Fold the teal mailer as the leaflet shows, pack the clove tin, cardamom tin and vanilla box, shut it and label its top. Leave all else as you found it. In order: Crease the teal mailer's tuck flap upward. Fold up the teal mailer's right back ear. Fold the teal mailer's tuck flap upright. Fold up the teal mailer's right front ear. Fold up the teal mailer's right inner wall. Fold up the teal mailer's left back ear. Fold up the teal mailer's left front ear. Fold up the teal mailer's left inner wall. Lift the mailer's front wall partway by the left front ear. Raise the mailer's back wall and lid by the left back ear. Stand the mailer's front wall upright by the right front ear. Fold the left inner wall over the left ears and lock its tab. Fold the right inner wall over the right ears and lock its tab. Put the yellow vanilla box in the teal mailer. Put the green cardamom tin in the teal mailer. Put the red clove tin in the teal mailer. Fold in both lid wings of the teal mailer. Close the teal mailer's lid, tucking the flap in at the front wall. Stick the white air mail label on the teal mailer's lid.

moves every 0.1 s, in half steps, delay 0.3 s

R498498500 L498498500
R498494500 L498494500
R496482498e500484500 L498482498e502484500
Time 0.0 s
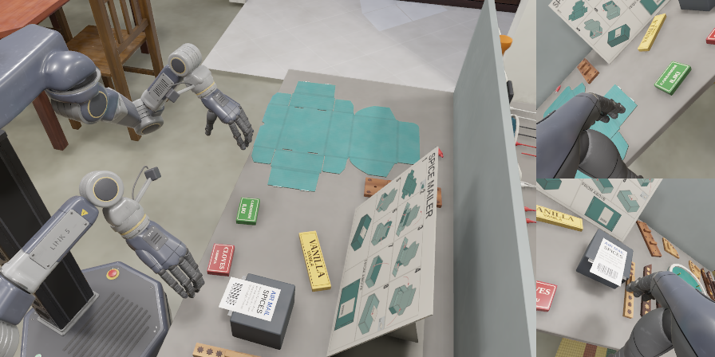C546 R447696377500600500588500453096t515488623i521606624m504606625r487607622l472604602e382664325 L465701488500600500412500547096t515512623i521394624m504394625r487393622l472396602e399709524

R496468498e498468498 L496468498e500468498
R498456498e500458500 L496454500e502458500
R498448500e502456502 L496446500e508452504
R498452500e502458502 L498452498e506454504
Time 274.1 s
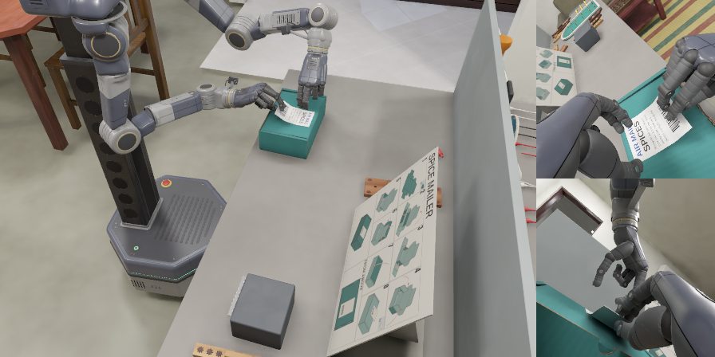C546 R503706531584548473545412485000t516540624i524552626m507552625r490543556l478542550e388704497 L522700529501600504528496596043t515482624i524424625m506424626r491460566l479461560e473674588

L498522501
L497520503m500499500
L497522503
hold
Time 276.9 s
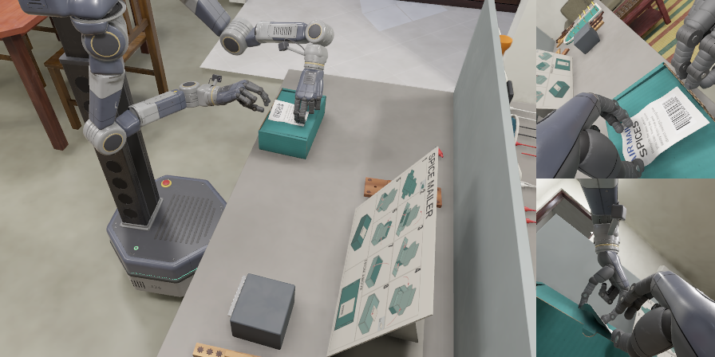C546 R488704531584548473545412485019t515529624i524563625m507563625r490540566l479539559e378702494 L520709526501600499528500596044t516482625i524424625m506423625r491460566l479461560e469678588

Lt498498500
R499500498
L497516503t497498500
L497500503
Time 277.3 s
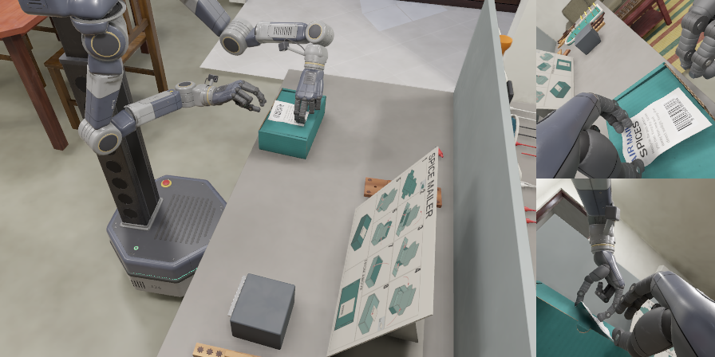C546 R487704531584548473545412485017t515531624i524563625m507563625r490540566l478539560e376701493 L520709526501600498528501596044t516483624i523424625m506424625r491460566l479461560e469678588

L491484505i501500500
L465478509
L443478512t501501500m500501499
L457488511m500502499
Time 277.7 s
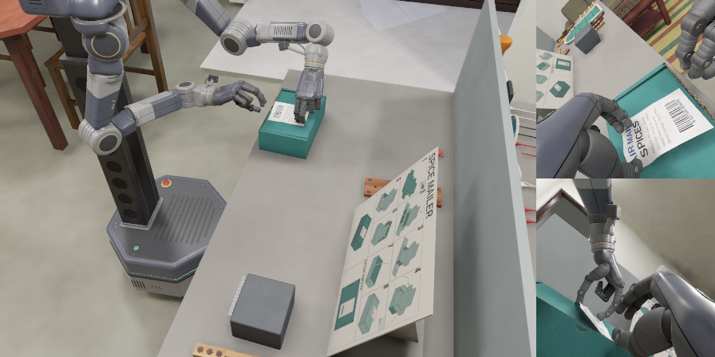C546 R487704530584548473545412485017t515531624i524563625m507563625r490540566l478539560e376701493 L520708526500600499528501596043t514482624i523424625m506423626r491460566l479461560e469678588

hold
L500500500
hold
hold
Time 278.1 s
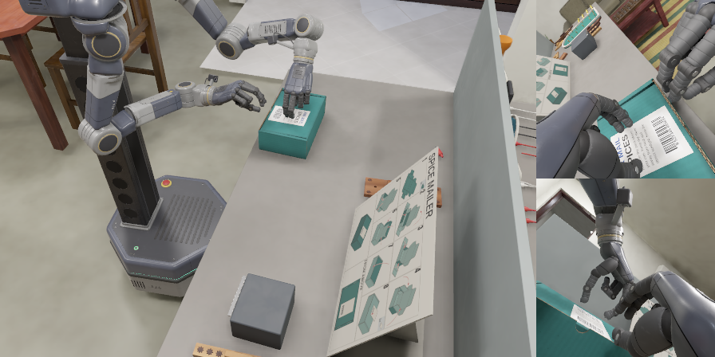C546 R486704530584547473545412485017t515531624i524563625m507563625r490540566l478539560e375701493 L512705528500600500528500596044t514482624i524424625m507423626r491460566l479461560e465683590

L500498500
L516502498
L532510495500502500500
L526520495
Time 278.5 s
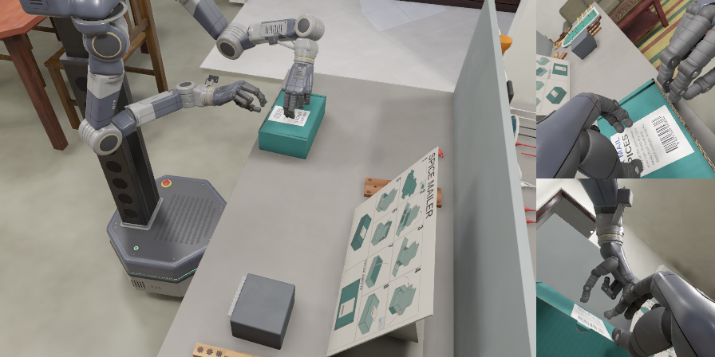C546 R487704530584548473545412485017t515531624i524563625m507563625r490540566l478539560e375701493 L513705528500600500528500596044t514482624i524424625m507423626r491460566l479461560e465683590

L511524496
L502524499
L498518501
L497502503
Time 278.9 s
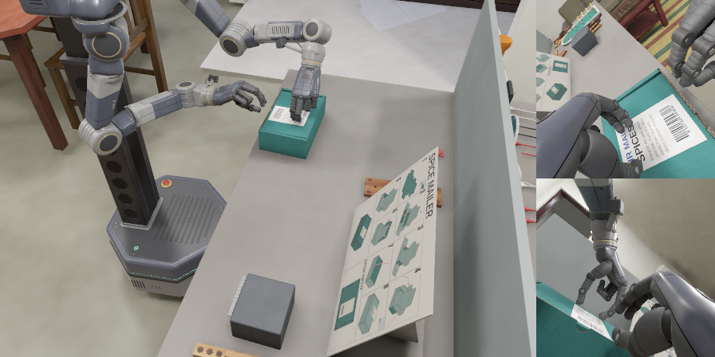C546 R487704530584548473545412485017t515531624i524563625m507563625r490540566l478539560e375701493 L518709526499600500529500596043t514482624i524424625m507424625r491460566l479461560e468680589

L491486505t501500501m499499501
L468480512m499499500
L445486520
L455506516
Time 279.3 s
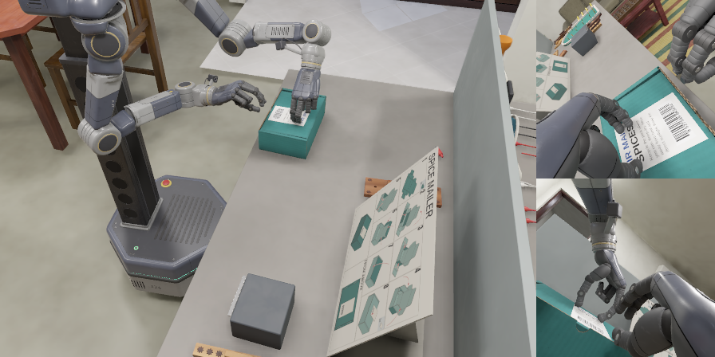C546 R487704530584548473545412485017t515531624i524563625m507563625r490540566l478539560e375701493 L518709527500600500529500596044t514483624i524424625m507424625r491460566l479461560e468680589

L479522508m501500500
L494526502
L500520500
L498500501
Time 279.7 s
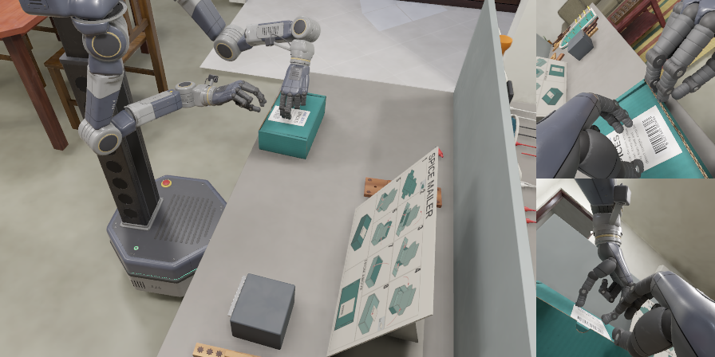C546 R487704531584547473545412485017t515531624i524563625m507563625r490540566l478539560e375701493 L509708529500600500529500596044t515483625i524424625m506424625r491460566l479461560e462686591

L492484503
L468478512
L444486521
L452506515
